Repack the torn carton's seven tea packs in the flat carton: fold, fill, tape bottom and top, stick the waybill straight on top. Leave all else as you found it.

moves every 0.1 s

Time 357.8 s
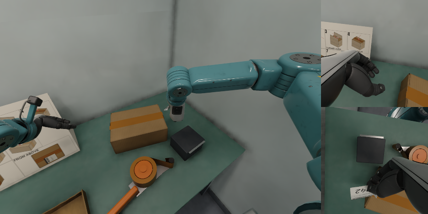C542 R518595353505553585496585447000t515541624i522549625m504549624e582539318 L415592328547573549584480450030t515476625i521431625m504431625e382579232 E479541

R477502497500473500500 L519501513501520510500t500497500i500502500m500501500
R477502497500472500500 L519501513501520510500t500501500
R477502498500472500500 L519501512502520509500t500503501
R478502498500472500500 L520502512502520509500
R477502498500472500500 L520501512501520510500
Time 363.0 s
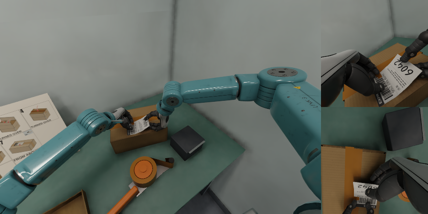C542 R487612349422553533549585480019t515531624i521567625m504562625e577548319 L465617350539591515518509402025t515473625i521433625m504434625e409583259 E479541

R500499501 Lt500501500
R502499501i500497500
R508499503
R515498505e511495497 Lm500495502
R519498507500501500500
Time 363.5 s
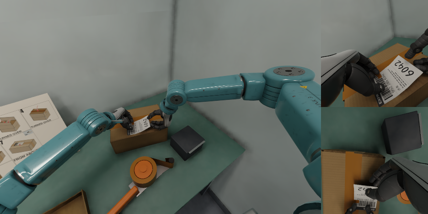C542 R490611350422553533549585480017t515531624i521563625m504562626e580547319 L465617350539591515518509402026t515474625i521433625m504434625e409583259 E479541

R521498509500503500500 Lm500494502
R523498512499507500500
R525498515500510500500 L500504500
R527498518500514500500 L500503500
R528499520500517500500 L501503499m499494502
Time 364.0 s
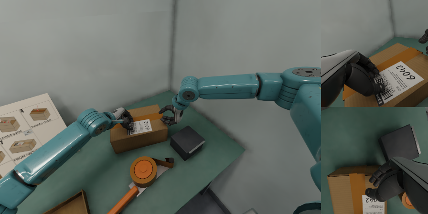C542 R505609359429553546544585471017t515531624i521563625m504562626e588546315 L465617350539591515518508402026t515474625i521433625m504433625e409583259 E479541

R526502520500518500500
R522507517500519500500 L501502500
R512517510500519500500 L501502500m500495502
R502525504500519500500e488508505
R494526499500516500500
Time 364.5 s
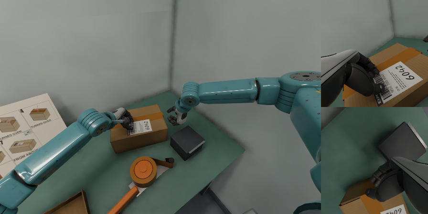C542 R513616365446553566533585459017t515531624i521563625m504562626e589548314 L466617350538591515518508402027t515474625i521433625m504431626e409583259 E479541

R490521497500512500500 L501503500
R491514497500507499500 L506503501
R493505498 L511503501m500497501
L516503502
L520503502m500499501e511498508
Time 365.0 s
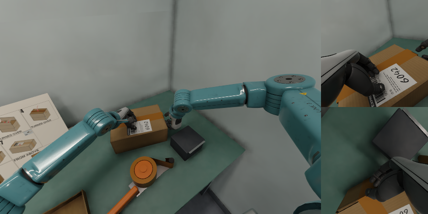C542 R509622364455553572529585455017t515531624i521563625m504562626e583551317 L469617351539591515518508402028t515474625i521433625m504430626e412584260 E479541

R499500500 L521503503e513498509
L521503504m500500501
L520503505m500501501
Rm500500499 L521503505m500501500
L521503505
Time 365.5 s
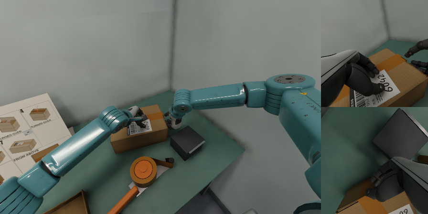C542 R509622364455553572529585455017t515531624i521563625m504562626e583551317 L480617353538591515518508402027t515474625i521433625m504432626e420583265 E479541

R500499500 L518501504
R506494502 L507490501
R511488503 L492479498
R511479503 L473475493
R506473502 L458479488m500501500e462492488
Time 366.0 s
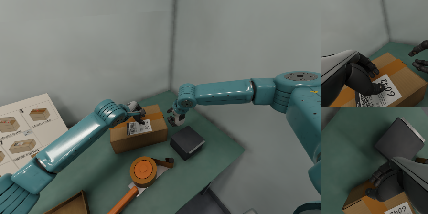C542 R513617365455553572529585455017t515531624i521563625m504563625e586549315 L479610352539591515518508402027t515474625i521433625m504432626e418581265 E479541

R503470501 L450482485
R502468501 L447482484
R502467501 L447482484
R501470501 L450484485
R501482501 L469490491
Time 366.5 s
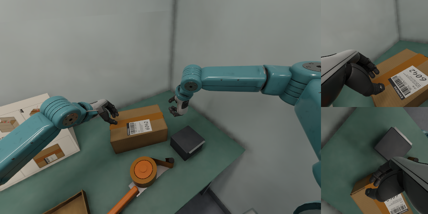C542 R514600365455553571529585455017t515531624i521563625m504562625e590542314 L452601345539591515518508402027t515474625i521433625m504433626e397577255 E479541

R501494501 L489497497
hold
R500500500
R499498499 L500497499
R499492499 L503481493
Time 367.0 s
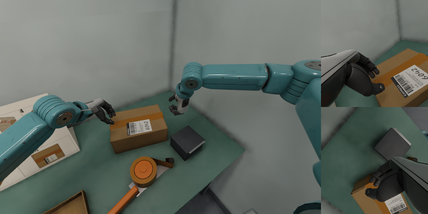C542 R514598365455553572529585455017t515531624i521563625m504562625e590541314 L449599344539591514518508402027t515474625i521433625m504433626e396576253 E479541

R500486499t500496500i500503500m500504500 L503465487500499499500t500502500i500498500m500498500e491485501
R500486496t500491500i500509500m500509500 L489466481500495496500t500504500i500496500m500496500
R499491493t500486500i500514500m500514500 L472476477499491492500
R497495490t500486500i500513500m500513500e502494499 L459485475499489489500
R497496488t500491500 L453489475499487487500
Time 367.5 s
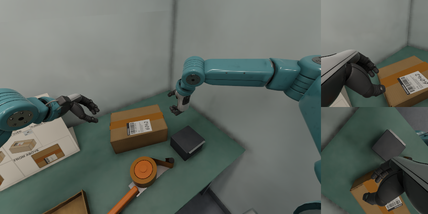C542 R513592362455553572529585455045t515517624i521577625m504577625e591539314 L437584332548586520533504406034t515478625i521429625m504429626e386572245 E479541

R497497487 L450491474498486487500
R497497488 L450492474498486487500
R497497488i500501500 L450492474499487487500e479491453
R498497488 L450492474499487487500e481487452
R498497488 L450491474499486487500
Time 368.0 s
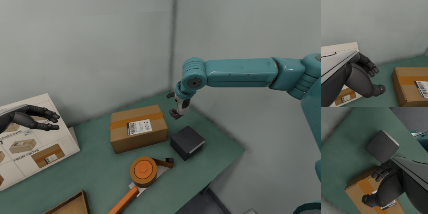C542 R512591356455553572529585455050t515514624i521579625m504579625e591538313 L413580321559574531553492416035t515478625i521429626m504429626e374569221 E479541

R497497488 L450491474499486487500
R497497488 L450491474499486487500
R497497488 L450492474499486487500
R498497488 L451492474499486487500
R498497488 L451491474499486487500
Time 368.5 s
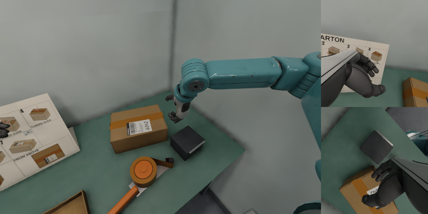C542 R511589349455553572529585455050t515514624i521579625m504579625e591537313 L387575308566559546569476432035t515478625i521429626m504429626e369558197 E479541

R498497488 L451491474499486487500
R497498488 L455492475499487488500
R498499493 L472495484499492492500
L490498495
R500500500
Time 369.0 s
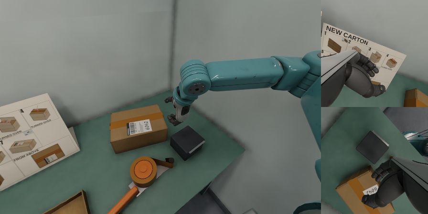C542 R510588345455553572529585455050t515514624i521579625m504579625e591536314 L369571299566549557575462445035t515478625i521429626m504429626e369544186 E479541

R500500500
B499501499
B497508492
B493520479
B489534464
